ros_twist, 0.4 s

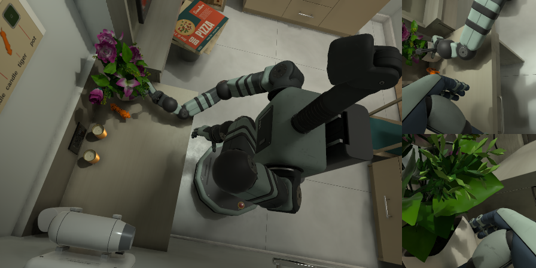R 677 -193 59, 94 18 -28, 18 -98 0, 80, tips 13 -9 103, 17 84 106, 3 82 106, -11 80 102. L 308 32 162, -8 29 -95, -76 60 25, 81, tips 13 10 103, 18 -89 104, 3 -89 105, -11 -90 102. Base. Camera 400 328 1007, -7 -36 -93, -97 -17 14

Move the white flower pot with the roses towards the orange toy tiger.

right_twist: {linear: {x: 0.035, y: 0.004, z: 0.001}, angular: {x: 0.01, y: -0.01, z: -0.07}}
right_gripper: {position: 0.065}
right_thumb: {thumb_x: 0.000, thumb_y: 0.000, thumb_z: 0.000}
right_index: {index_x: 0.000, index_y: 0.000, index_z: 0.000}
right_middle: {middle_x: 0.000, middle_y: 0.000, middle_z: 0.000}
right_ring: {ring_x: 0.001, ring_y: -0.004, ring_z: 0.000}
left_twist: {linear: {x: 0.000, y: 0.001, z: 0.000}, angular: {x: 0.00, y: 0.00, z: 0.00}}
left_gripper: {position: 0.081}
left_thumb: {thumb_x: 0.000, thumb_y: 0.000, thumb_z: 0.000}
left_index: {index_x: 0.000, index_y: 0.000, index_z: 0.000}
left_middle: {middle_x: 0.000, middle_y: 0.000, middle_z: 0.000}
left_ring: {ring_x: 0.000, ring_y: 0.000, ring_z: 0.000}
cmd_vel: {linear: {x: 0.000, y: 0.000}, angular: {z: 0.000}}
